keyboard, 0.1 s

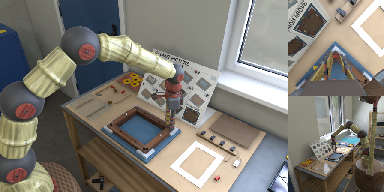R 115 748 809, 0 100 0, 4 0 -100, 26. Camera 1597, -1 58 81, 100 2 0

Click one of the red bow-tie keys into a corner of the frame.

> r2
